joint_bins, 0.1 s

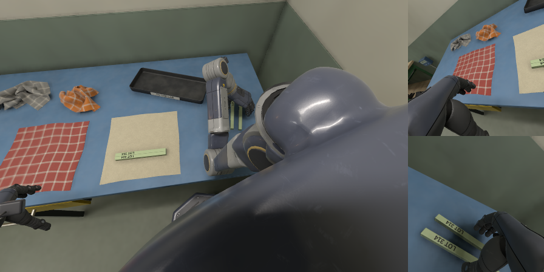R joints -5 22 36 100 -56 -116 82, 319 -441 897, 4 -4 -100, -72 -69 0, 67, tips 15 6 125, 21 88 126, 3 88 126, -13 88 121, -28 90 109. L joints 85 41 -71 132 41 -97 19, 383 279 999, 0 0 -100, -100 0 0, 96, tips 15 12 123, 21 -106 124, 4 -106 125, -13 -107 122, -28 -104 102. Torso joints 610. Base. Head -40 62. Camera 82 -41 1452, 36 -30 -88, -64 -77 0

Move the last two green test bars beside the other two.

123 130 135 126 124 130 126 192 128 128 128 128 128 128 128 128 128 128 128 128 128 128 128 129 127 127 128 127 129 127 255 128 128 128 128 128 128 128 128 128 128 128 128 128 128 128 129 128 128 128 128 128
